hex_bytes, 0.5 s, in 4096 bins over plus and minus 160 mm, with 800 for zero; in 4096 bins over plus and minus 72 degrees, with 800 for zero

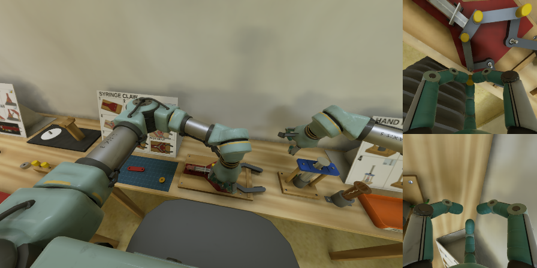R 411 462 400, 16 89 42, 55 -43 71, 29, tips 0 -22 133, 19 11 132, -19 11 133. L 84 505 238, -1 100 0, 56 0 83, 9, tips 0 12 131, 10 -6 132, -11 -6 131. Base. Camera 581, 0 71 71, 100 0 0

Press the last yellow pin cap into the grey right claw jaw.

800800800800800800CB78008008008008008008008008007DE80D8798077FE801FFF800800800800800800800800800800800800
